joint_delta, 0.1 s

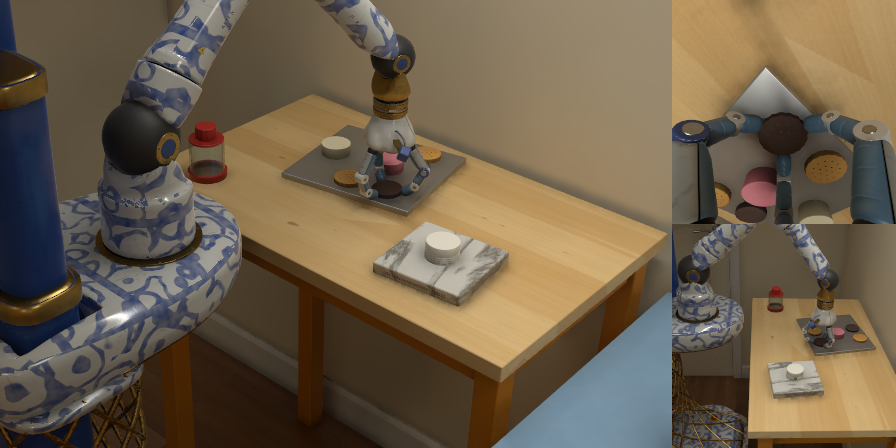R joints -5 40 -20 102 20 41 -141, 522 -85 17, 0 0 -100, -43 90 0, 50, tips 0 -34 137, 28 16 137, -28 16 137. Torso joints 544. Base. Camera -833 -1160 983, 64 57 -52, 67 -74 2

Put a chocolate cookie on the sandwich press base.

R503503502498502502498485t500504499i496498498m504498498 B500500500
